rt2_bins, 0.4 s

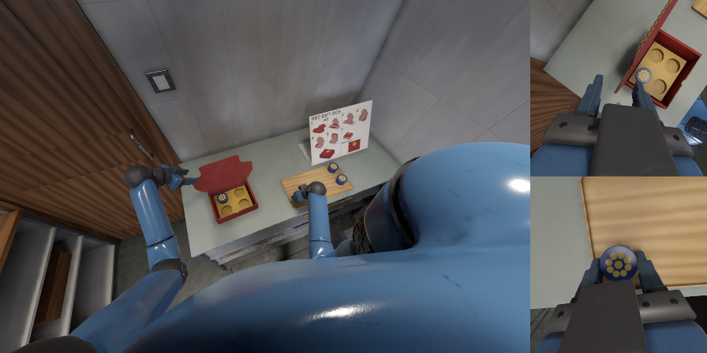R 431 -346 37, 38 2 -93, 6 -100 0, 56. L 602 137 247, 37 -47 -80, -88 -46 -13, 50. Base. Camera 95 -25 897, 50 -19 -84, -35 -94 0

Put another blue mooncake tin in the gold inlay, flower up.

0 128 131 156 128 128 128 115 128 128 128 128 128 128 120 128 128 128
